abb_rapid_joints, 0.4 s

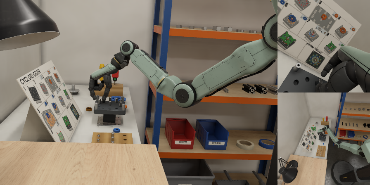R joints -34 43 77 20 -88 -29, 620 477 117, 0 2 -100, 37 93 2, 11, tips 20 35 149, 21 77 150, 8 53 86, -13 49 78. Torso joints 538. Base. Camera -629 715 487, 91 -31 -26, -31 -95 7
MoveAbsJ [-34.4,43.4,76.9,20.5,-87.6,-28.6], vmax, fine, tool0;
g_MoveTo 10.8;
Set_thumb [19.9,35.0,149.0];
Set_index [20.7,77.3,150.2];
Set_middle [8.4,52.6,85.9];
Set_ring [-13.2,49.1,77.5];
Set_torso [538.5];
Set_base [0.0,0.0,0.0];

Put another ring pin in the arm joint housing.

MoveAbsJ [-37.4,40.1,90.1,18.8,-96.4,-23.1], vmax, fine, tool0;
g_MoveTo 10.2;
Set_thumb [20.0,34.8,148.6];
Set_index [21.2,77.5,150.2];
Set_middle [7.9,52.4,89.0];
Set_ring [-13.3,48.6,79.0];
Set_base [-0.2,0.0,0.0];
